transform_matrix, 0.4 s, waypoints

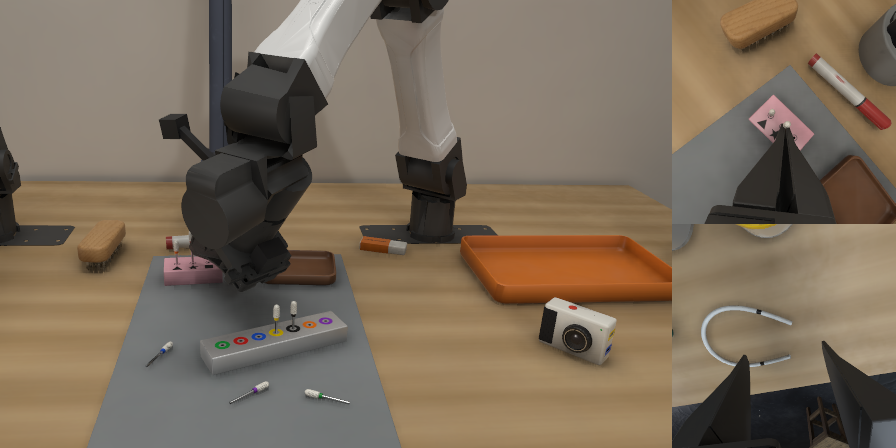R 399 -298 127, 0 -2 -100, 4 100 -3, 75. L 208 -19 47, -47 -36 -80, -64 77 3, 1. Camera 908 45 344, -93 13 -36, 12 99 5
right matrix: -0.999 0.043 -0.005 0.399 0.043 0.999 -0.025 -0.298 0.004 -0.025 -1.000 0.127; gripper: 0.075
left matrix: -0.606 -0.638 -0.474 0.208 -0.525 0.769 -0.364 -0.019 0.597 0.028 -0.802 0.047; gripper: 0.001

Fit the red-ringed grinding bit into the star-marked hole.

right matrix: -0.999 0.042 -0.005 0.399 0.042 0.999 -0.025 -0.297 0.004 -0.025 -1.000 0.127
left matrix: -0.597 -0.640 -0.484 0.208 -0.530 0.767 -0.360 -0.019 0.602 0.041 -0.798 0.044; gripper: 0.000
